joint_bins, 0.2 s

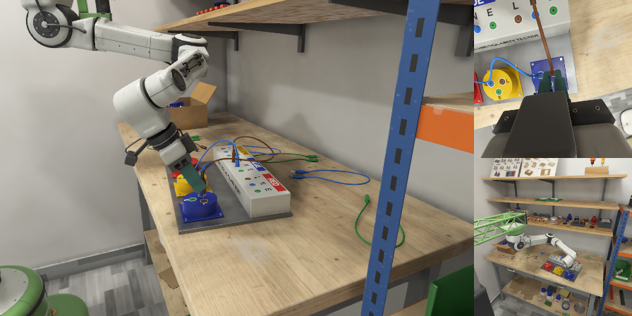R joints 10 80 101 101 -50 -94 -115, 645 -386 89, 49 0 -87, 0 -100 0, 11. Torso joints 543. Base. Camera 549 -1052 387, 26 91 -33, 96 -28 -1

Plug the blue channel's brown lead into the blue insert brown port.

128 126 129 127 130 129 128 0 128 128 128 128
